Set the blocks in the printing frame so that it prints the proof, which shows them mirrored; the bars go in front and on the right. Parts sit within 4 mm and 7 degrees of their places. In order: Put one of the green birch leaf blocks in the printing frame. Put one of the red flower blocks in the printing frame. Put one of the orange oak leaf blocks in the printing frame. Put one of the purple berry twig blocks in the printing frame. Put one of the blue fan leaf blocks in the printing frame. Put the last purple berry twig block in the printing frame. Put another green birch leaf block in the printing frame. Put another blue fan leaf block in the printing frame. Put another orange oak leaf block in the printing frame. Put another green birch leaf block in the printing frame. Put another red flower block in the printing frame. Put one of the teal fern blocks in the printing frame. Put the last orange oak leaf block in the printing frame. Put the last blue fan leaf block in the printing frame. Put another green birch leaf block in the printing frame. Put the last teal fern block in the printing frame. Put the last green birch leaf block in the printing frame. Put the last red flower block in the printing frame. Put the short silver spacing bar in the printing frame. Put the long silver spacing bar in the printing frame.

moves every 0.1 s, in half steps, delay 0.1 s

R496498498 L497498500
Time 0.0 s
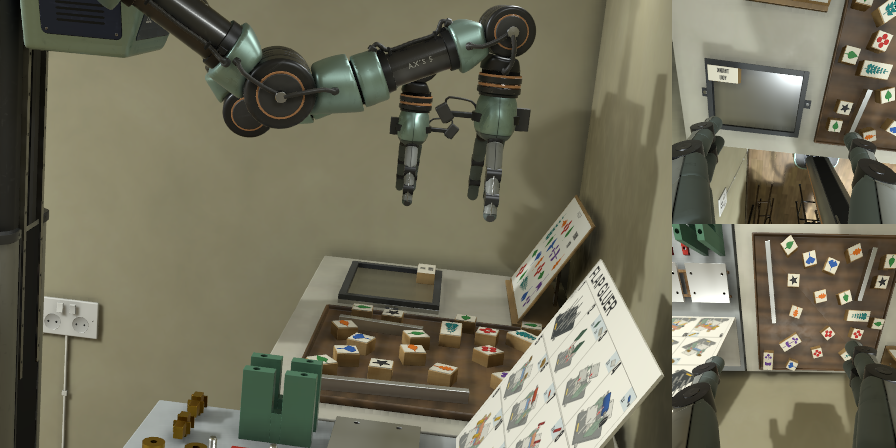C512 R560565614500600500505500600126t500425646i512574647m488574647e484531609 L542584730500600500495500400126t500575645i512426647m488426647e466552732

R496492498 L497492500
R497478500e503478497 L497478500e503480497
R499464498e503460497 L499462498e503462497
R499458498e503452497 L499456498e502454496
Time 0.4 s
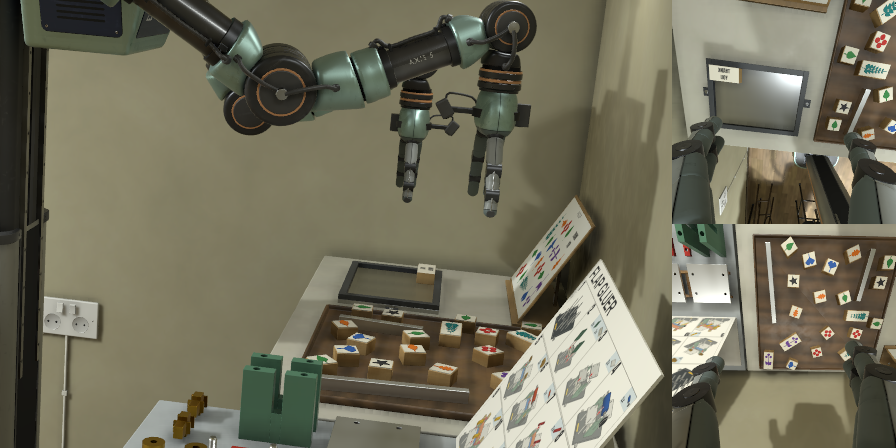C512 R560561615500600500505500600126t500425646i512574647m488574647e484527609 L542581731500600500495500400126t500575645i512426647m488426647e466548732

R496468498e502464499 L496468498e502464496
R496482498 L496482498
hold
hold
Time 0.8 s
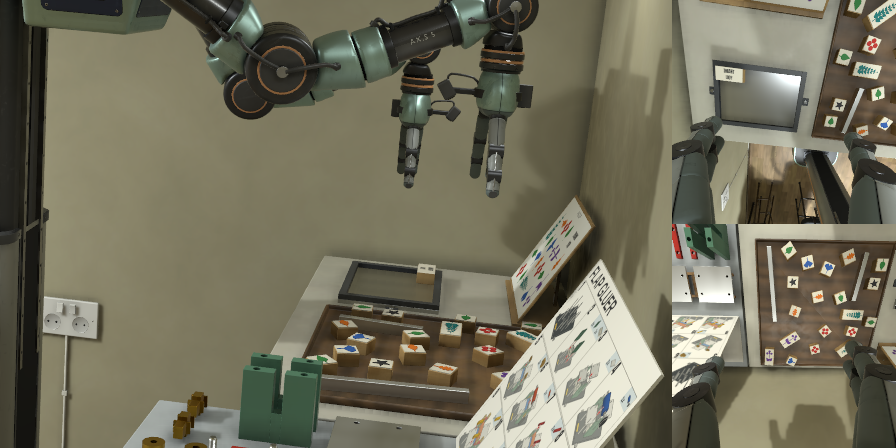C512 R560557614500600500505500600126t500425646i512574647m488574647e484523609 L541577730500600500495500400126t500575645i512426647m488426647e466544732

hold
hold
L475502520500504500500t500496500i500504500m500504500
L450510543500510500500t500488500i500512500m500512500
